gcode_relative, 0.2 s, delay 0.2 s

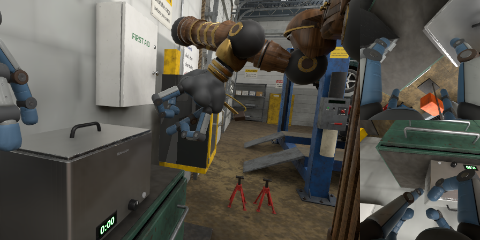R 449 64 185, 60 -4 -80, 54 76 36, 14, tips 0 0 179, 35 0 132, 0 34 132, -34 0 132. L 597 452 235, 0 0 -100, 0 -100 0, 195, tips 0 110 179, 110 0 179, 0 -110 179, -110 0 179. Camera 266 602 288, 28 -95 -13, -95 -29 6

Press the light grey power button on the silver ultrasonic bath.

T1 G91 G1 X-7.0 Y23.3 Z-34.6 A6.6 B-3.5 C1.5 S14.6
T2 G91 G1 X0.2 Y0.0 Z-0.2
